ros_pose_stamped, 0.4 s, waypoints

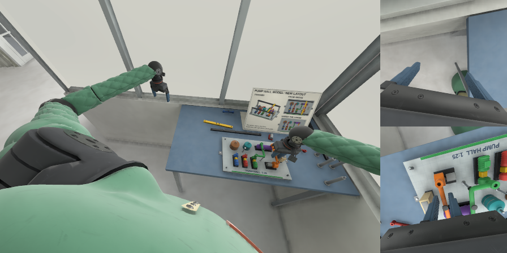R 651 -224 79, 0 0 -100, -38 93 0, 23. L 658 589 169, 0 0 -100, 0 -100 0, 110. Base. Camera 128 41 754, 54 31 -78, 50 -87 0
right_pose: {position: {x: 0.6513, y: -0.2243, z: 0.0792}, orientation: {x: 0.192, y: -0.981, z: -0.001, w: 0.002}}
right_gripper: {position: 0.0233}
left_pose: {position: {x: 0.6583, y: 0.5893, z: 0.1694}, orientation: {x: 1.000, y: -0.001, z: -0.001, w: 0.001}}
left_gripper: {position: 0.1100}
base: {forward: 0.0000, left: 0.0000, turn_left: 0.000}

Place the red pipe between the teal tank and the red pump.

right_pose: {position: {x: 0.6698, y: -0.2364, z: 0.1154}, orientation: {x: 0.115, y: -0.993, z: 0.000, w: 0.001}}
right_gripper: {position: 0.0214}
left_pose: {position: {x: 0.6580, y: 0.5893, z: 0.1696}, orientation: {x: 1.000, y: -0.001, z: -0.001, w: 0.000}}
